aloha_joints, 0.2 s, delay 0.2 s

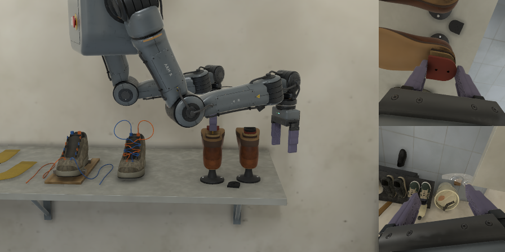R joints 21 -5 0 83 -18 -105 20, 541 -183 254, 0 0 -100, 0 100 0, 94. L joints 11 10 -19 96 46 -108 130, 465 236 233, 0 0 -100, -38 -92 0, 58. Torso joints 647. Base. Camera -279 -1551 672, 33 92 -22, 94 -34 0
[0.186, 0.174, -0.335, 1.676, 0.804, -1.889, 2.276, 0.61, 0.359, -0.088, -0.009, 1.455, -0.315, -1.828, 0.344, 1.00, 0.647, 0.000, 0.000, 0.000]

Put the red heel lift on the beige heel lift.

[0.177, 0.154, -0.321, 1.652, 0.807, -1.855, 2.260, 0.51, 0.359, -0.088, -0.008, 1.455, -0.315, -1.828, 0.344, 1.00, 0.647, 0.000, 0.000, 0.000]
